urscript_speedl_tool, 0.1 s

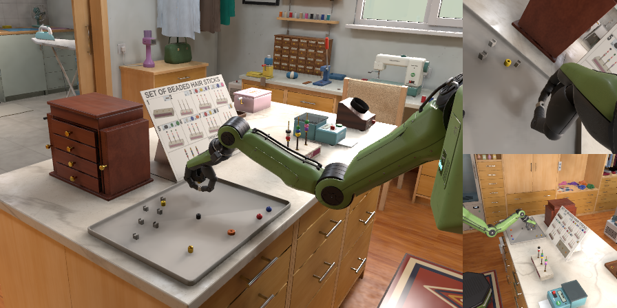R -66 522 1054, 5 100 6, -85 1 53, 1, tips 18 34 106, 19 57 108, 6 44 69, -10 40 61. Base. Camera 551, 1 36 93, 100 -4 0

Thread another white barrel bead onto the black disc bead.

speedl(in_tool([-0.200, -0.018, -0.086, 0.22, 0.01, 0.65]), a=5)
rq_move(254)
set_thumb([-0.005, 0.011, 0.000])
set_index([0.000, 0.000, 0.000])
set_middle([0.000, 0.000, -0.012])
set_ring([0.000, 0.012, -0.019])
set_base([0.000, 0.000, 0.00])
